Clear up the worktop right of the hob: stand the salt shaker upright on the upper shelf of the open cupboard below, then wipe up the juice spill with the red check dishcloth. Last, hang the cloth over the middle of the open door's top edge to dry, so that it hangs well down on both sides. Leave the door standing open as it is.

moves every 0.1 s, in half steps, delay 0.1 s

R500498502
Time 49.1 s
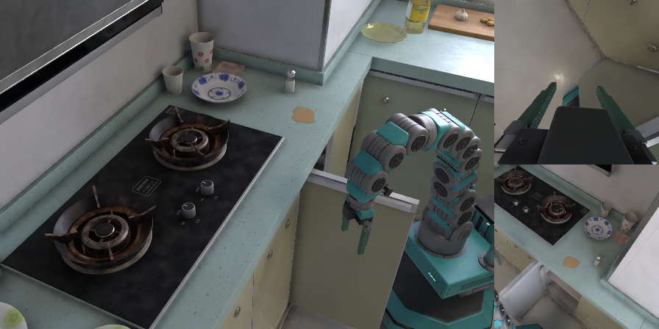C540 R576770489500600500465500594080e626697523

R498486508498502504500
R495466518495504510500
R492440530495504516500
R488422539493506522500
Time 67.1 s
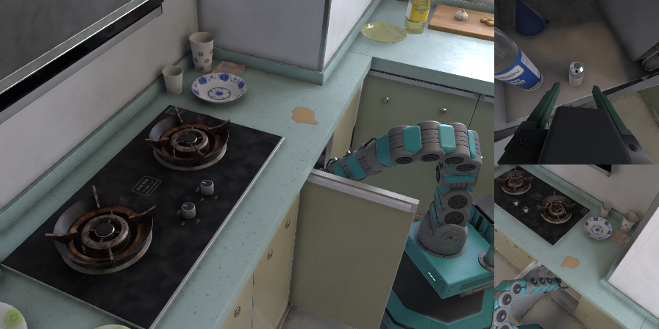C540 R556826603456576547574501568064e615727545

R571436482e601438526
R573434486e606442532
R569430490500498498500e612446544
R560424495500492498500
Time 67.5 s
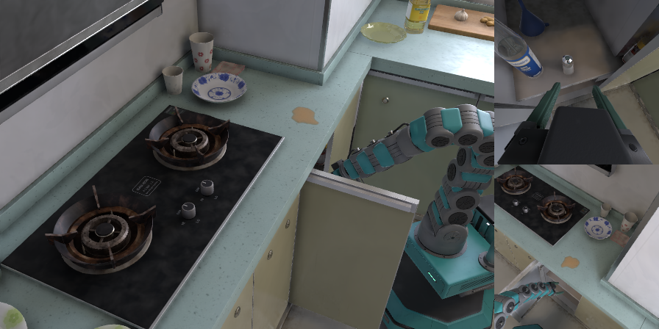C540 R572811599455576547573501568064e638714548

R546416499500484498500
R530410502500476498500
R522412505500474498500
R518424505500476498500
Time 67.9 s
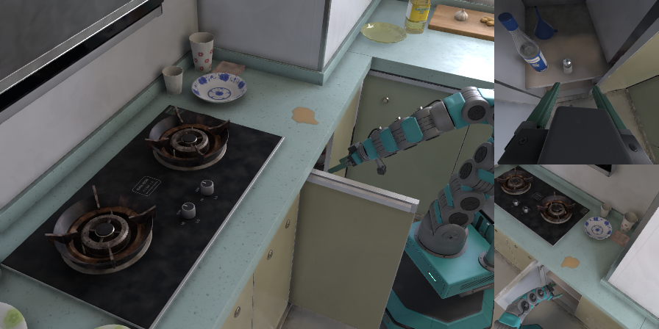C540 R581792598449576539562501579064e664705565

R514438505502482498500e562506572
R508454502502486498500e539508552
R504472502500490498500e522504529
R504488504e509500511
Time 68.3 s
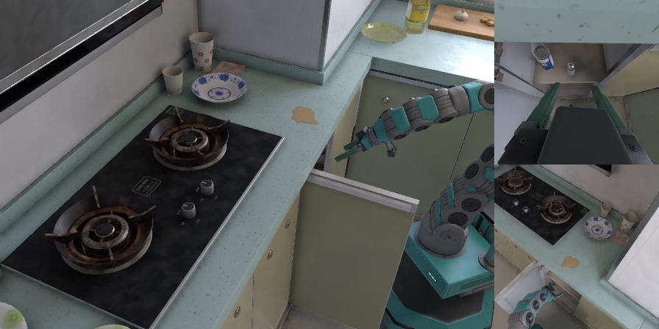C540 R584779599444576532550500586064e679706581

Re502500502
R498498500
hold
R498496500
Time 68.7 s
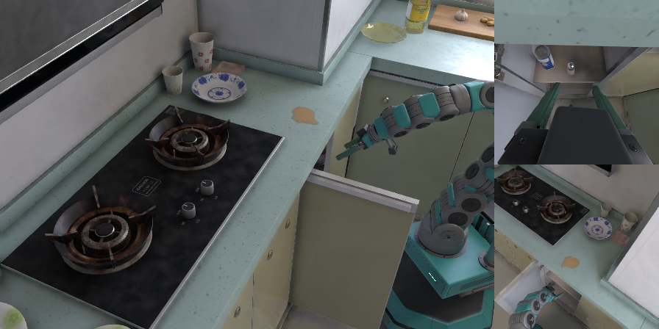C540 R584779599444577532550500587064e681706582

R498484500e500484500
R498468500e500466500
R500458500e500458500
R500456502e502458500
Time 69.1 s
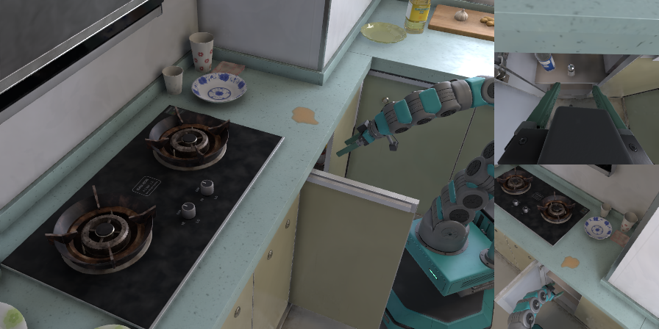C540 R584773599444577532550500587064e681702582

R498460502e500460498
R498474500e498468498
hold
hold
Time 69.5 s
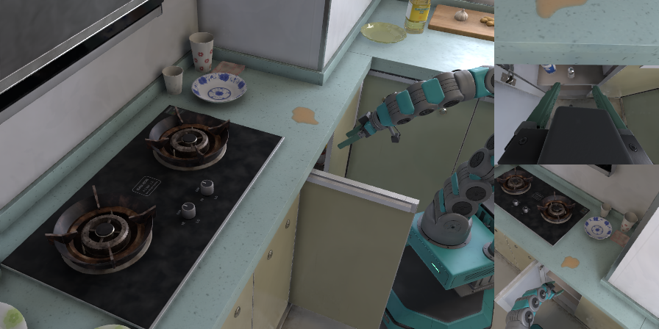C540 R584766599444577532550500587064e680694582

hold
hold
hold
R500476502
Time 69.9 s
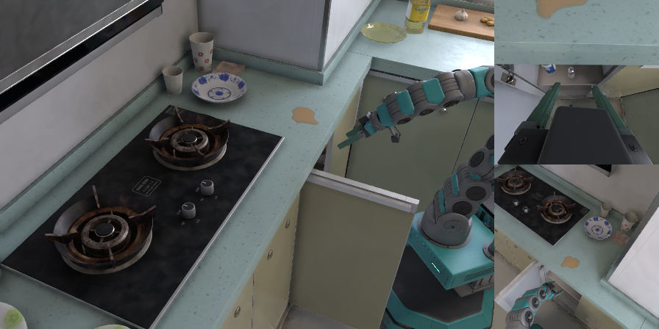C540 R584766599444577532550500587064e680693582

R502448502500500500496
R504424502
R502410502502500500493
R496400506e499474520
